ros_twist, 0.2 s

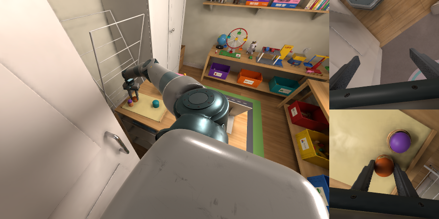R 655 -628 777, 0 0 -100, 95 32 0, 48. L 140 580 1177, 0 0 -100, -86 50 0, 128. Base. Head -65 50. Camera 85 -70 1506, 27 -58 -77, -91 -42 0

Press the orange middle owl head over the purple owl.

right_twist: {linear: {x: -0.001, y: 0.002, z: 0.034}, angular: {x: 0.00, y: 0.00, z: 0.00}}
right_gripper: {position: 0.035}
left_twist: {linear: {x: 0.000, y: 0.000, z: 0.000}, angular: {x: 0.00, y: 0.00, z: 0.00}}
left_gripper: {position: 0.128}
cmd_vel: {linear: {x: 0.000, y: 0.000}, angular: {z: 0.00}}
head: {pan: 0.00, tilt: 0.00}
